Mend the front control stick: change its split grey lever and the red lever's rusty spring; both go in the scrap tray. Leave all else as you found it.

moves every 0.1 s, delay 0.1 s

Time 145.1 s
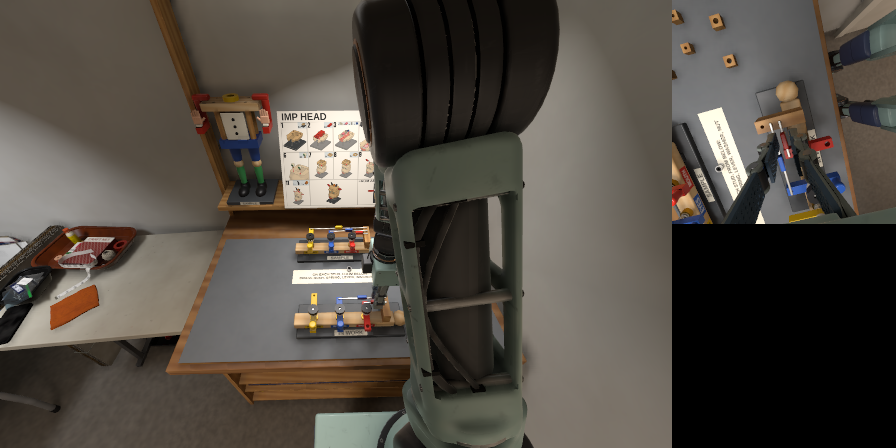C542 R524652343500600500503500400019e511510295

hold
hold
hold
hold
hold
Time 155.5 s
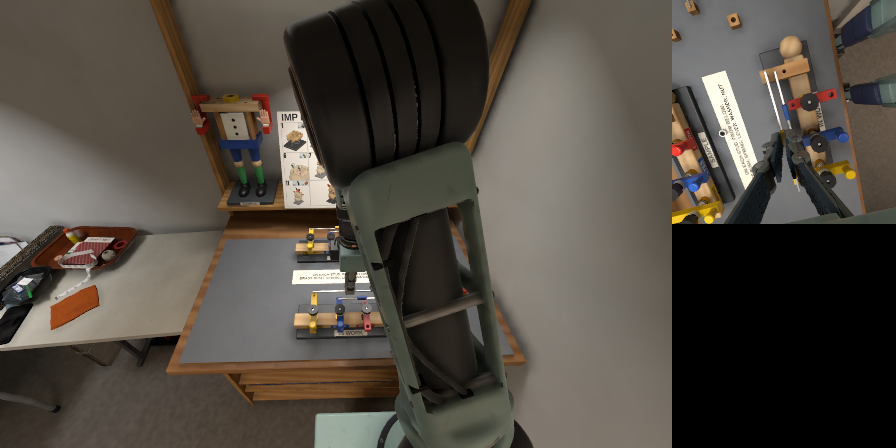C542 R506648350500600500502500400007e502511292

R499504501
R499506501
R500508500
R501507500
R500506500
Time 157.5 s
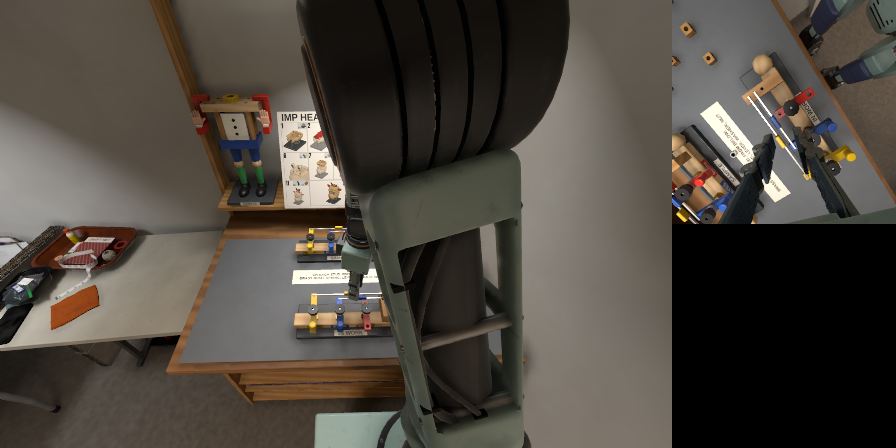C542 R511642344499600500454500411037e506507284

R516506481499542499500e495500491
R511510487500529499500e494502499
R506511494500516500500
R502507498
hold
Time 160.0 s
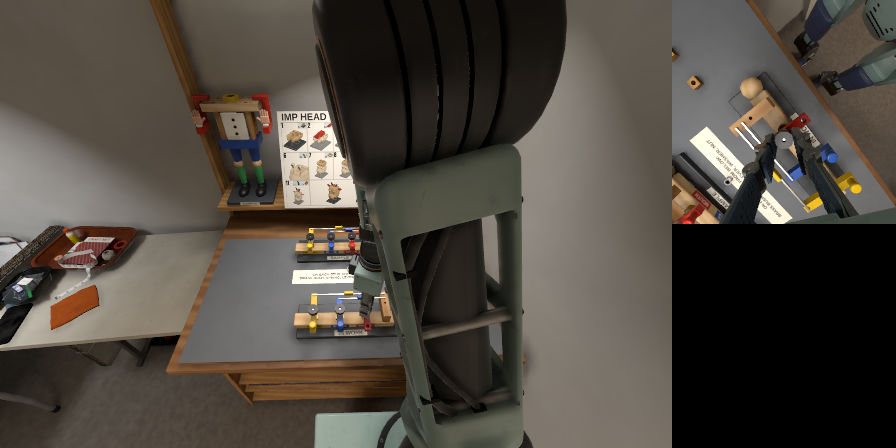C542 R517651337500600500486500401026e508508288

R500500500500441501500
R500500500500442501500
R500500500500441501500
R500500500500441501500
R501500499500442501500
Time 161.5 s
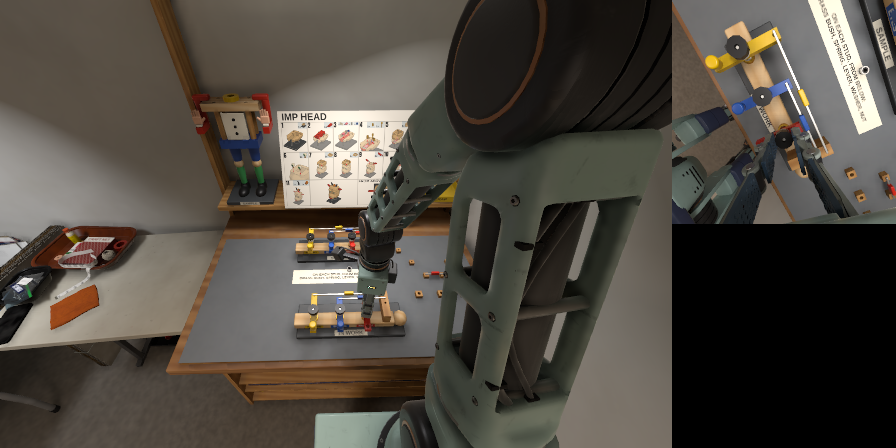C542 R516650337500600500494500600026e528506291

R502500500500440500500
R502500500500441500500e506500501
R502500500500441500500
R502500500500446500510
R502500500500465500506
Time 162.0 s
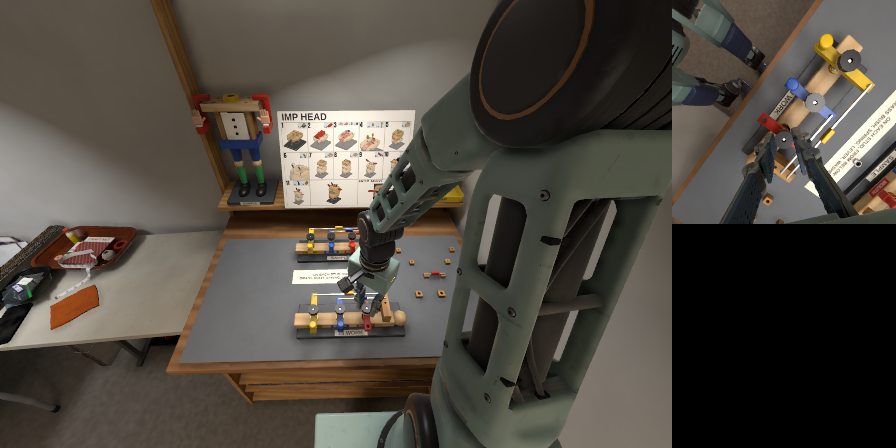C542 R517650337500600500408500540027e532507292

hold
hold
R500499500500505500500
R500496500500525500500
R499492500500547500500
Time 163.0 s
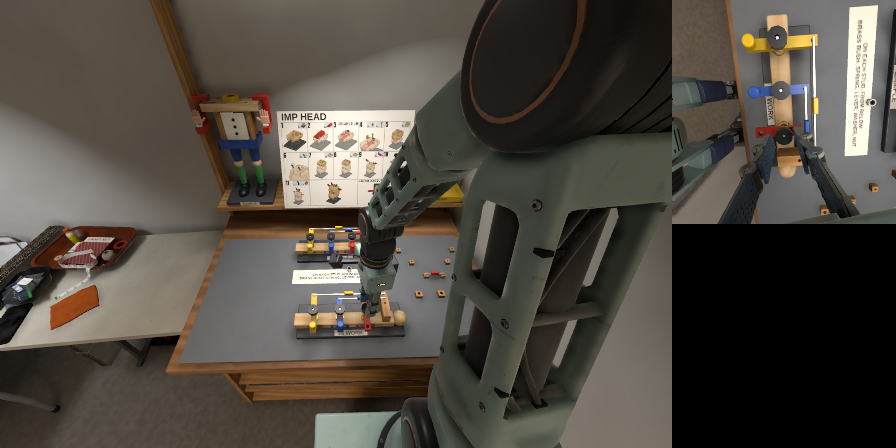C542 R517648337500600500499500600032e527506289

R500500500500559500500
R500500500500559499500
R500500500500559499500
R499500500500558500500
R500500500500559500500
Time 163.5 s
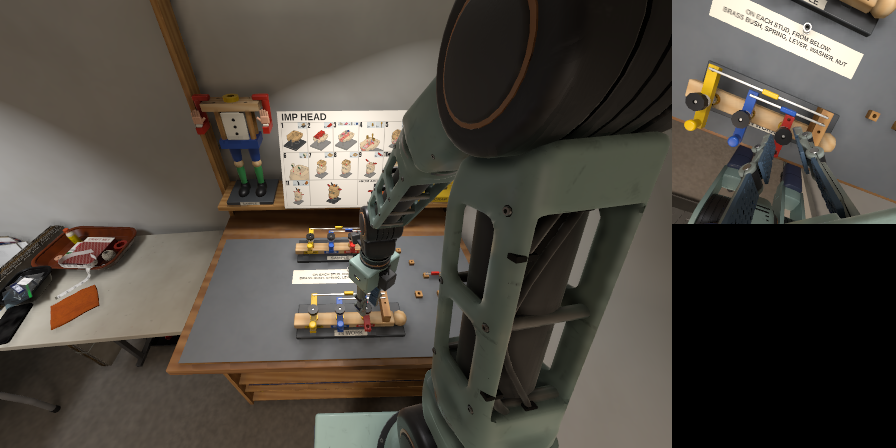C542 R517648337500600500589500545032e523506288

R500500500500559500500
R500500500500558500500
R500500500500560500500
R500500500499559500500
R500500500499558499500
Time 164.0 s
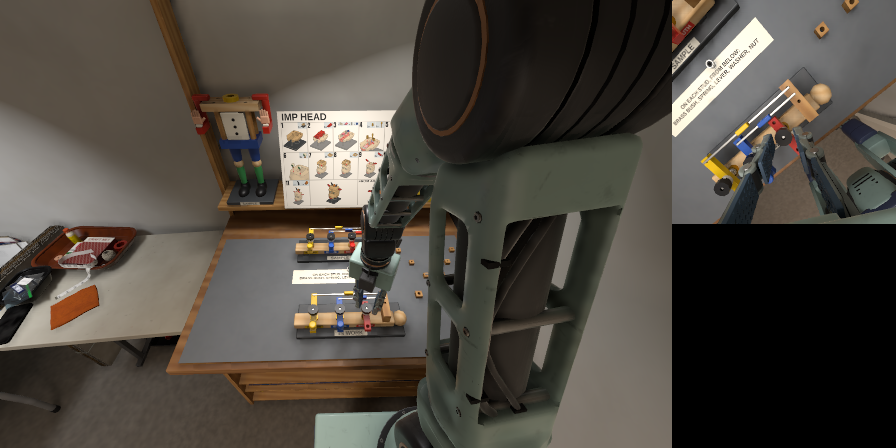C542 R517648337500600500579500439032e519506287

R500500500500559499500e486501498
R499500500500558499500
R499501500500558500500
R500502500500558500500
R501503499500559499500
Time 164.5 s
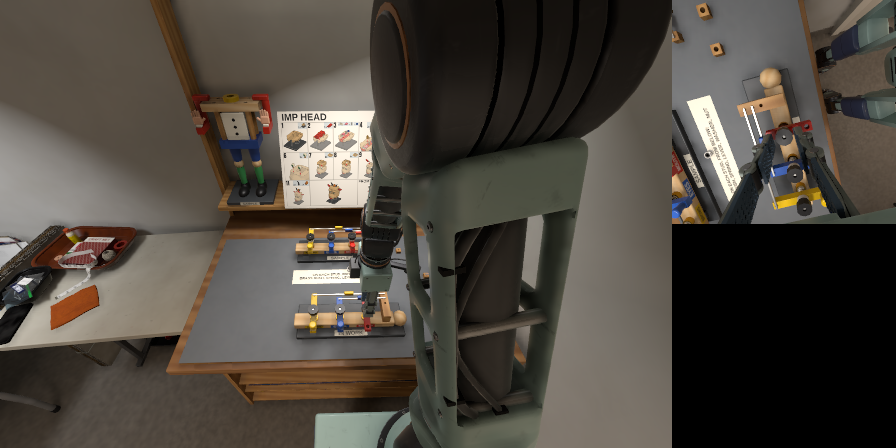C542 R517649337499600500480500402032e512507287

R500505500500558499500
R500506500500556500500
R500504500500534500500
R500501500
hold
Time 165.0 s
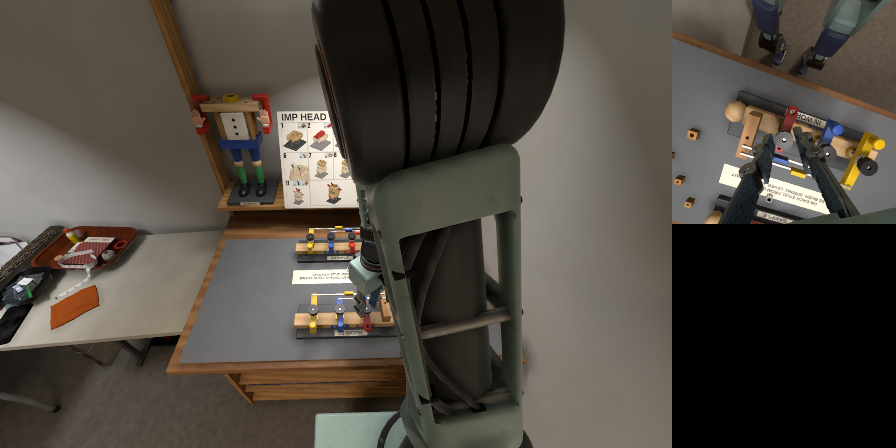C542 R517651337500600500419500442032e506509288

R500500500500500500500
R500500500
R500500500500500500468
hold
hold
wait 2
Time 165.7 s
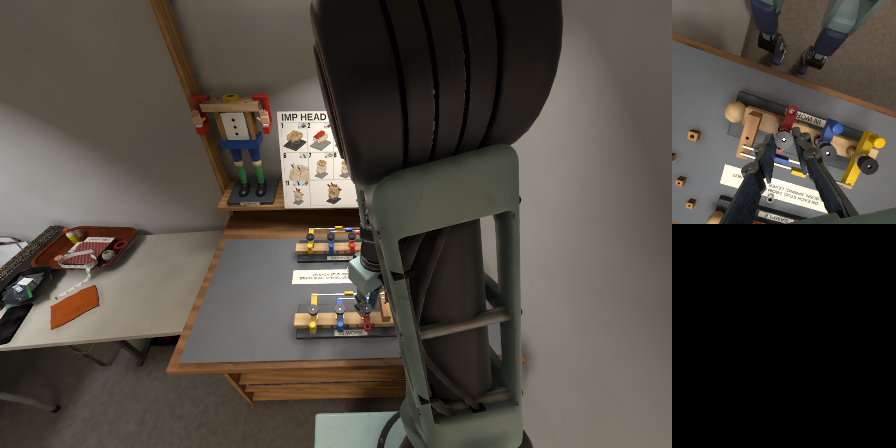C542 R517651337500600500418500442027e506509288

hold
R500500500500496500500
R500500500500475500500
R500500500500453500500
R500500500500442500500
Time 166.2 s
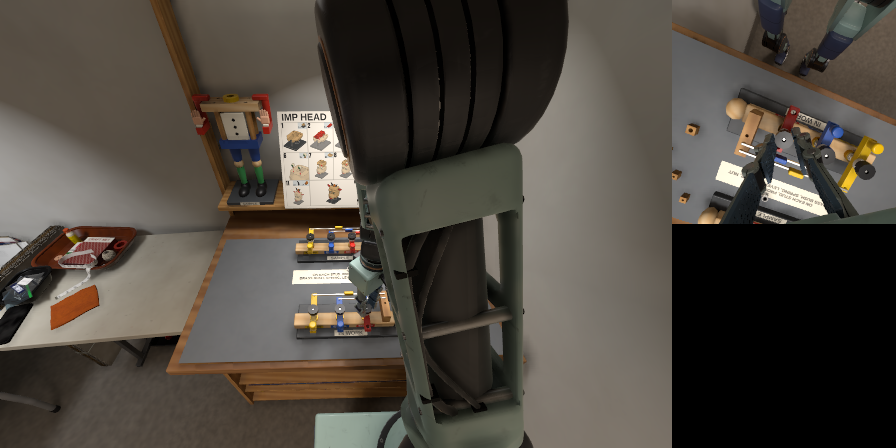C542 R517651337500600500436500423027e509508288

R500500500500441500500
R500500500500442501500
R501500500500441501500
R501500500500441501500
R501500500500441501500
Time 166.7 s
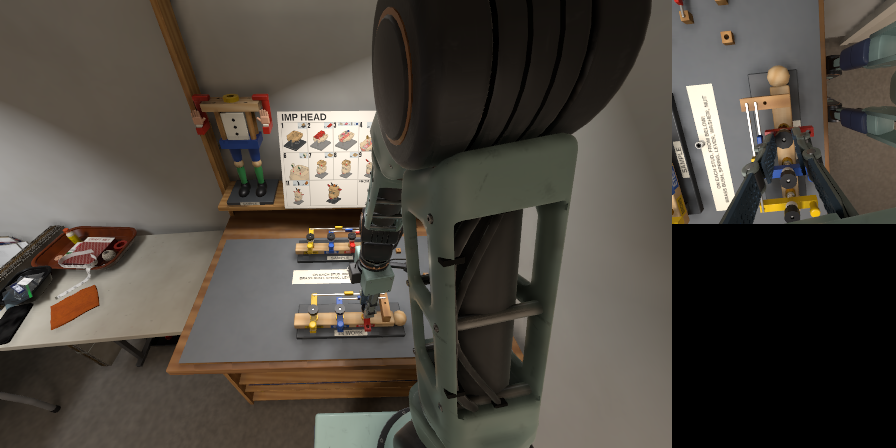C542 R517651337500600500541500409027e516507289

R501500500500441501500
R501500500500442501500
R501500499500441501500
R501500499500441501500
R501500499500442501500
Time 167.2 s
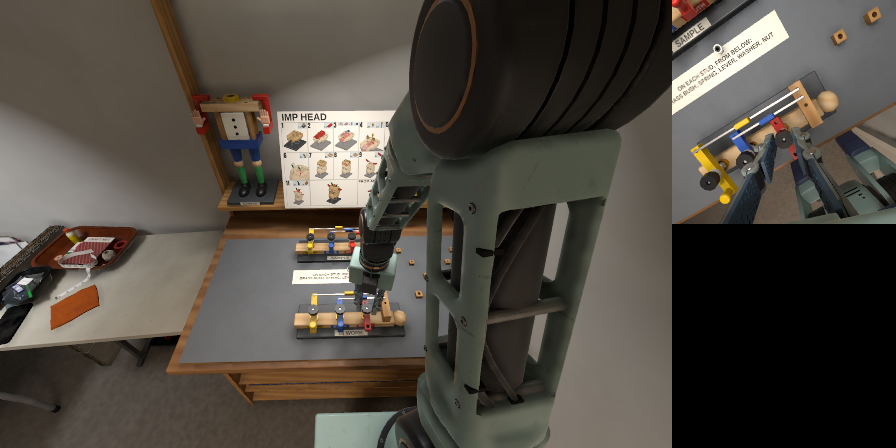C542 R517651337501600500600499497027e522507290

R501500499500441501500
R501500499500441501500
R501500500499442501500
R501500500499441501500
R502500500499442501500
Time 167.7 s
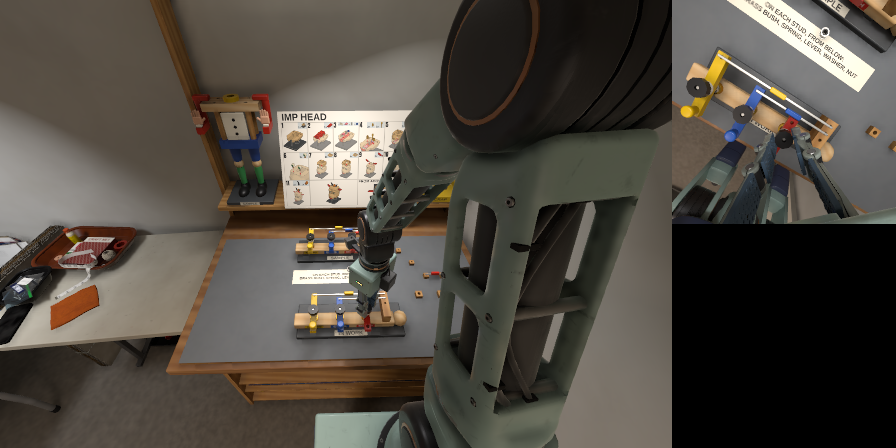C542 R516650337500600501547499588027e527506291

R502500500499441501500
R502500500499441500500
R502500500499441500500
R502500500499442500500
R502500500499441500500e507501501
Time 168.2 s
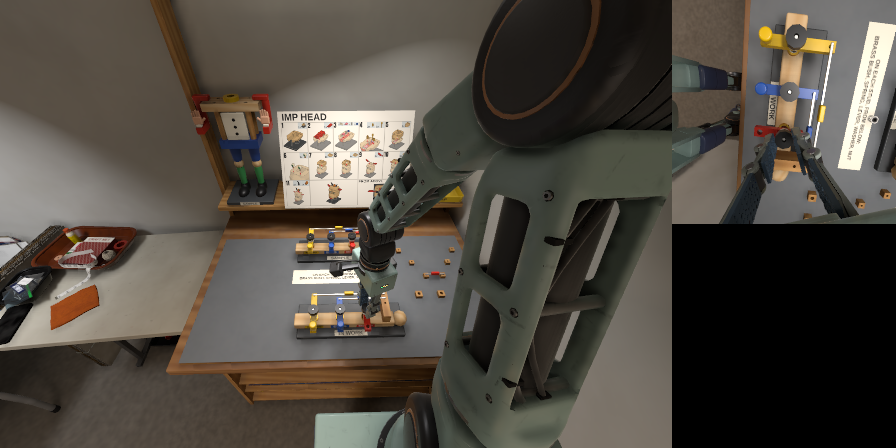C542 R517650337500600500441499581027e533507292

R502500500500446500510
R502500500500466500506
hold
R499500500500498500500
hold
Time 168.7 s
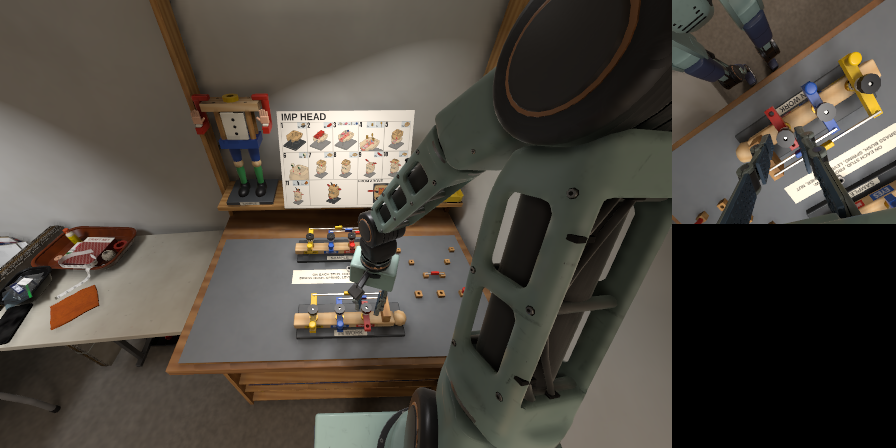C542 R517650337500600500405500530037e535507292

hold
hold
hold
R500499500500504500500
R500496500500525499500
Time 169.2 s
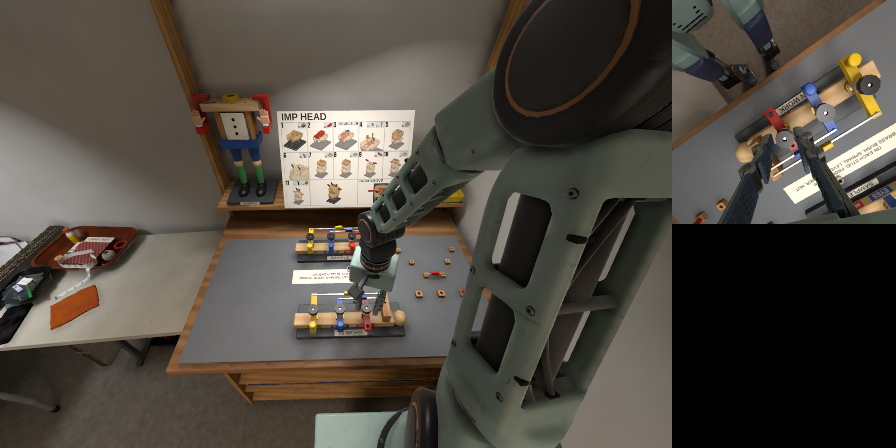C542 R517650337500600500405499530033e535507292

R500493500500547499500
R500494500500557500500
R500498500500559500500
R500500500500558500500
R499500500500560500500
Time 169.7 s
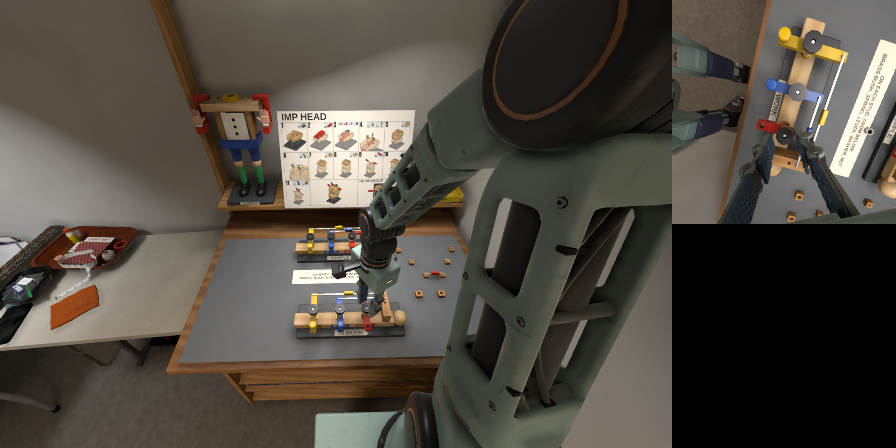C542 R517648337500600500466500594033e530506289

R500500500500560499500
R500500500500559499500
R500500500500558500500
R500500500500559500500
R500500500500559500500
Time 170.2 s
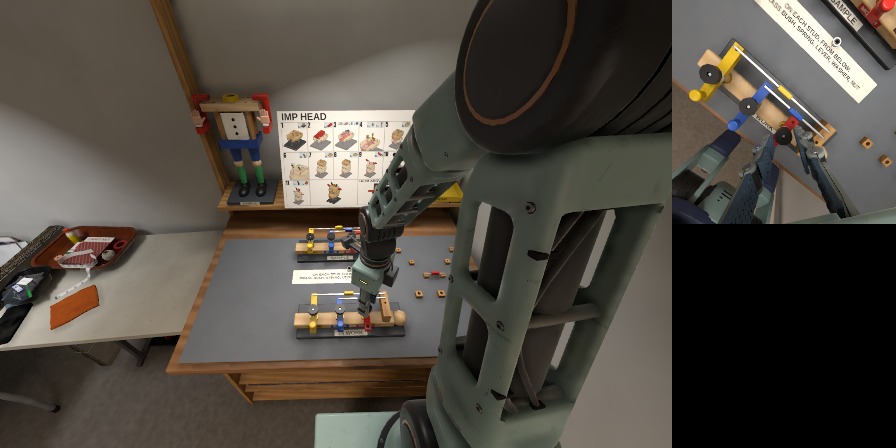C542 R517648337500600500570500572033e526505288

R500500500500559500500
R500500500500558499500
R500500500499558499500
R500500500500558500500
R500500500500558500500
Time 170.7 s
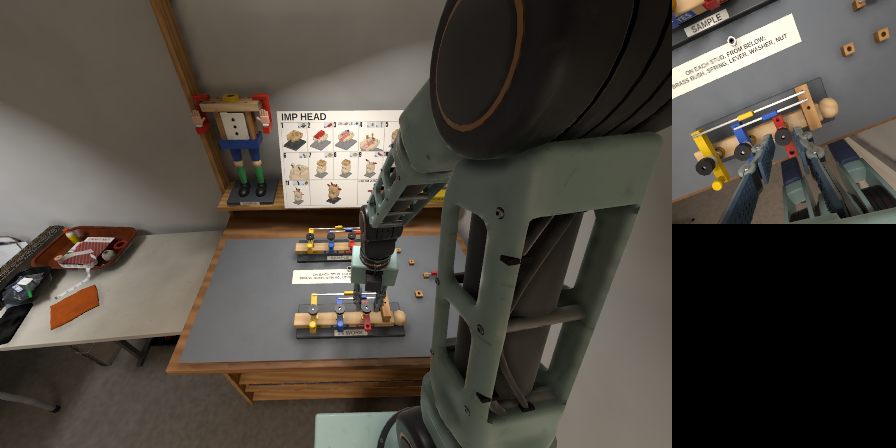C542 R517648337500600500595500469033e522506287

R500500500500559500500
R500500500500559499500
R500500500500560499500
R499500500500559500500
R500502500500558500500
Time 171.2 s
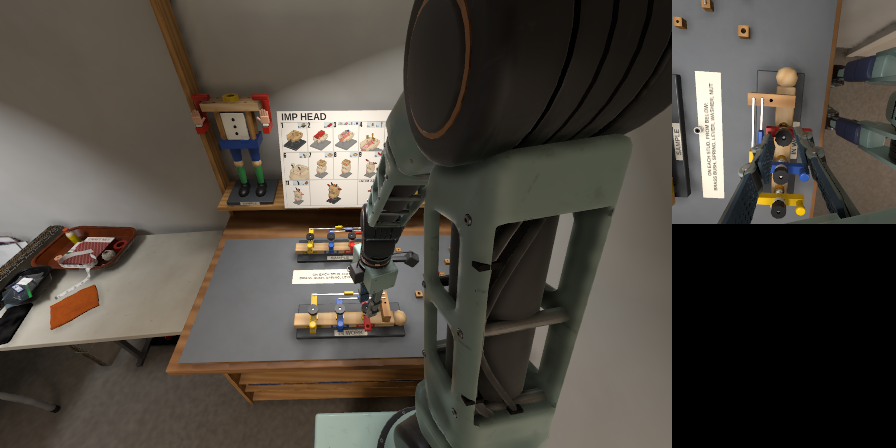C542 R517648337500600500513500401033e517506287

R500504500500558499500
R500505500500559499500
R500505500500555500467
R500503500500534500500
R500501500500512500500
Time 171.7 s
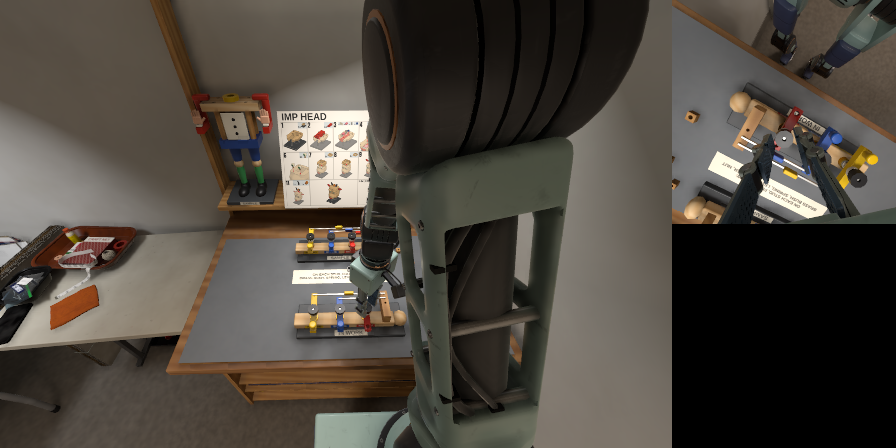C542 R517650337500600500421500439030e511507288

hold
hold
hold
R500500500500496500500
R500500500500475500500
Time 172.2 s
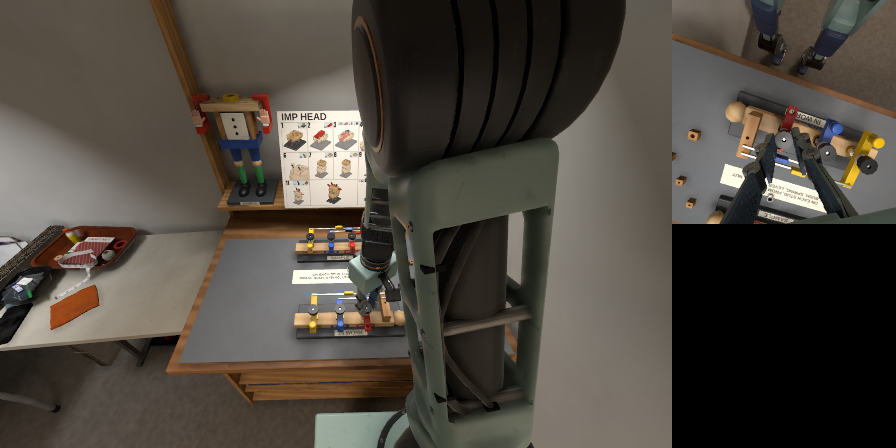C542 R517650337500600500419500441025e511507288

R500500500500453500500
R500500500500443500500
R500500500500442501500
R500500500500442501500
R500500500500442501500
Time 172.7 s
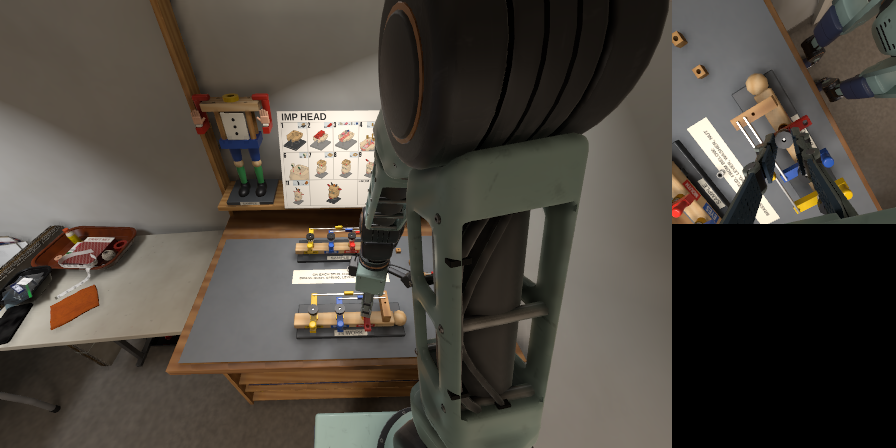C542 R517650337500600500497500400025e517507289

R500500500500441501500
R501500500500440501500
R501500499500441501500
R501500499500441501500
R501500499500442501500
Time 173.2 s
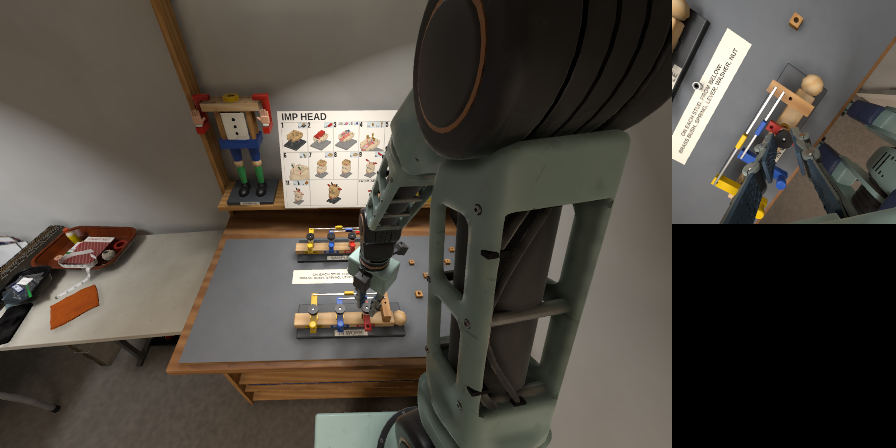C542 R517650337501600500589500454025e522506289

R501500499499441501500
R501500499499441501500
R501500499499441501500
R501500499499441501500
R502500499499441501500
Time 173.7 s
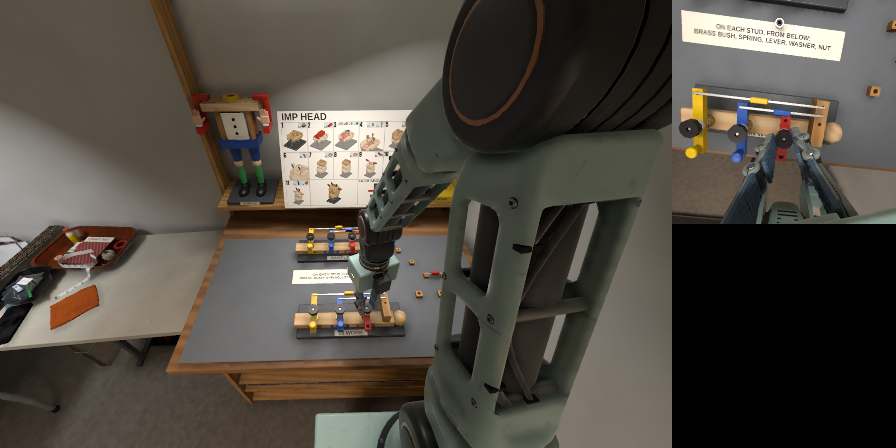C542 R516650337500600501581499559025e527506290

R502500499499441501500
R502500499499440500500
R502500499499441500500
R502500500499442500500
R502500500499442500500
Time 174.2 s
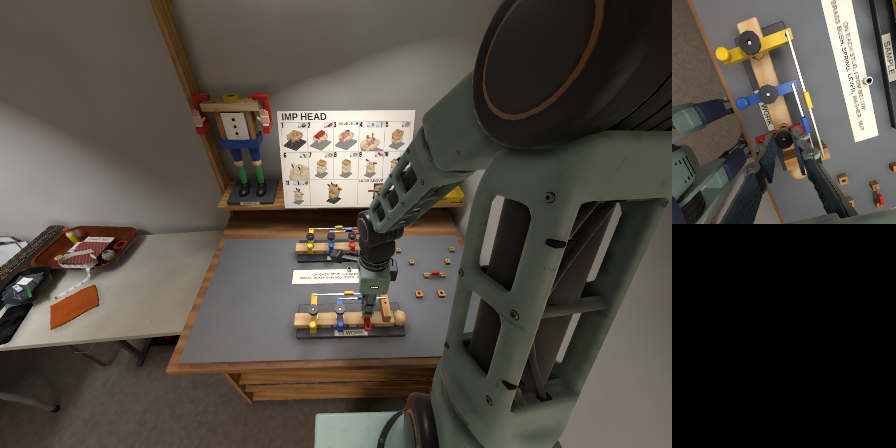C542 R516650337500600501482499598025e533507291

R502500500499441500500
R502500500499441500500
R502500500499445500500
R502500500499465500500
hold
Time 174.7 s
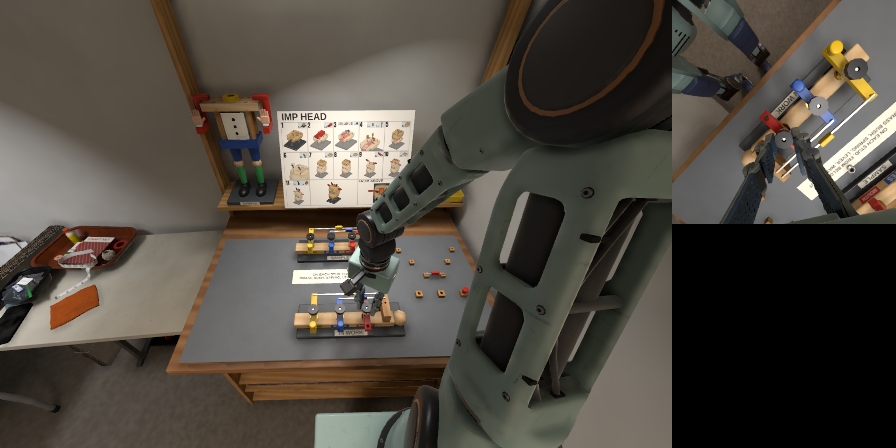C542 R516650337500600500406500534025e539507292

hold
hold
R502500500500501500510
R502500500500501500508
hold
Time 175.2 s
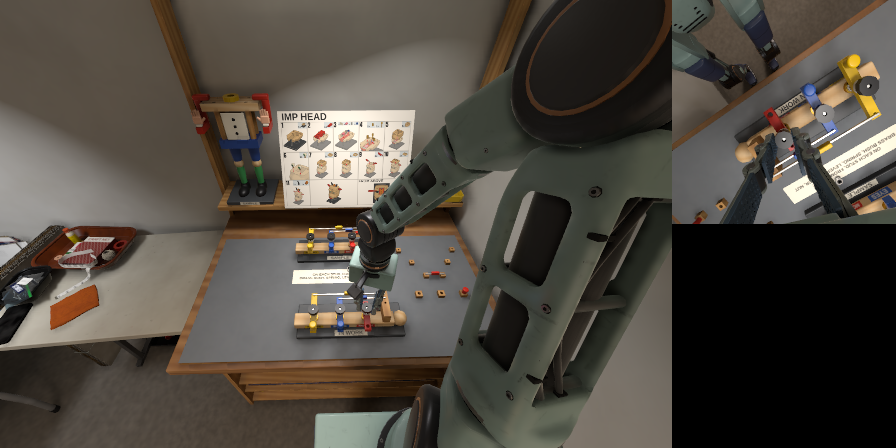C542 R517650337500600500404500530031e539507292

hold
R499498500500514500500
R500494500500537500500
R500493500500553499500
R499496500500558499500
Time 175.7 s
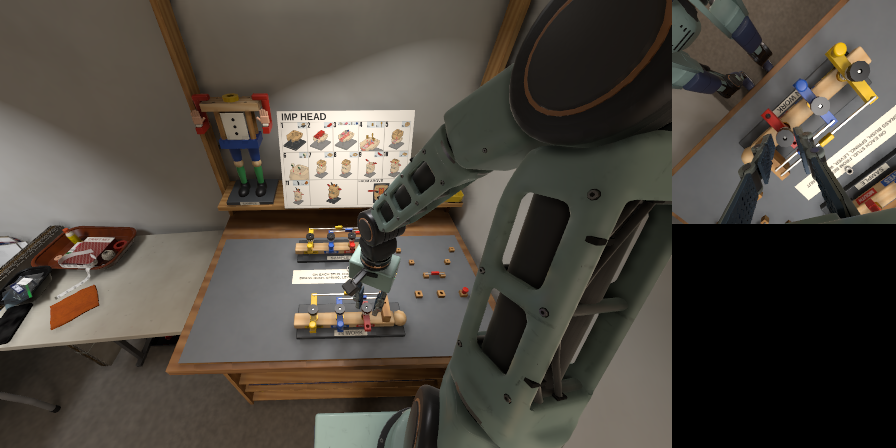C542 R517648337500600500422500562033e536506290

R499499500500559500500
R500500500500560500500
R501500499500559500500
R500500500500559499500
R500500500500559499500
